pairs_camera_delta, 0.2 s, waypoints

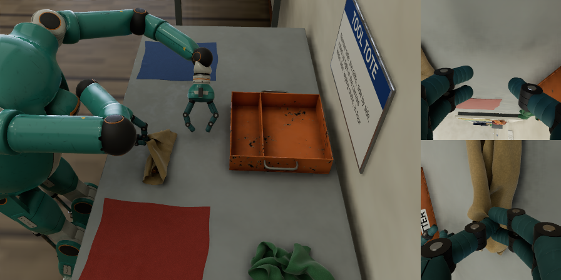R -213 -5 1327, 59 58 56, -80 39 45, 0, tips 0 -1 144, 12 6 146, -12 7 146. L -34 -43 1406, -3 100 6, 100 3 -3, 36, tips 0 27 146, 12 -26 146, -12 -26 146. Base. Camera 1022, 0 -70 -71

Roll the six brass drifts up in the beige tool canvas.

R: position x=-6 y=+6 z=+6 rotation rx=-0.3 ry=+2.5 rz=-2.5 grip=+1 thumb thumb_x=+0 thumb_y=+26 thumb_z=-19 index index_x=+0 index_y=-23 index_z=-13 middle middle_x=+0 middle_y=-21 middle_z=-12 | L: position x=+0 y=+0 z=+0 rotation rx=+0.1 ry=+0.1 rz=+0.0 grip=-1 thumb thumb_x=+0 thumb_y=+0 thumb_z=+0 index index_x=+0 index_y=+0 index_z=+0 middle middle_x=+0 middle_y=+0 middle_z=+0
